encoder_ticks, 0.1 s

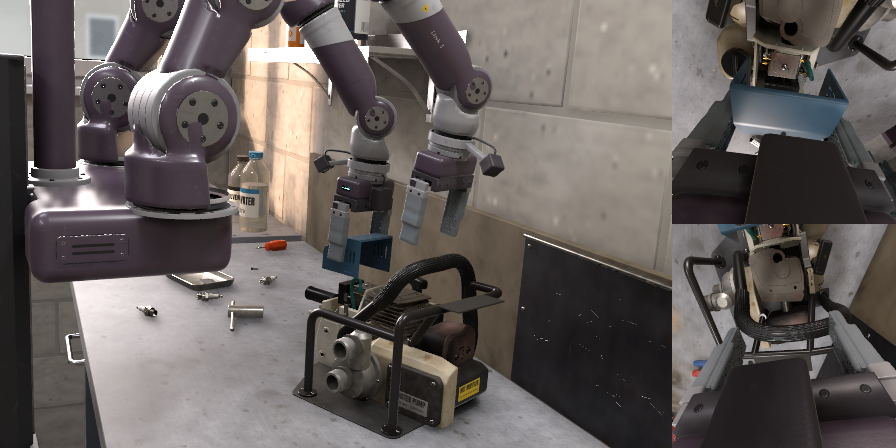R joints -7 22 31 81 13 49 -113, 471 -104 1162, -6 16 -99, 93 36 0, 94. L joints -25 26 33 86 -1 39 -43, 417 29 1102, -6 4 -100, -93 -36 4, 90. Torso joints 912. Base. Camera -170 -1051 1394, 44 87 -20, 90 -44 5
1970,2301,2405,2969,2190,2601,766,94,1768,2346,2424,3030,2033,2489,1553,90,912,0,0,2048

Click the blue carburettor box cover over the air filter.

1970,2301,2405,2969,2190,2601,765,94,1779,2380,2427,3010,2057,2484,1517,80,912,0,0,2048
